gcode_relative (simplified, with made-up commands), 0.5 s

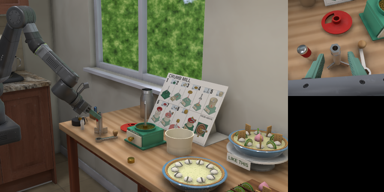R 457 -400 964, 72 -14 -68, -19 -98 0, 50. Base. Camera -342 -1798 1500, 60 76 -26, 79 -62 0

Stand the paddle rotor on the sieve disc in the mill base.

G91 G1 X21.7 Y-3.9 Z-28.7 A0.1 B0.0 C0.0 S41.8
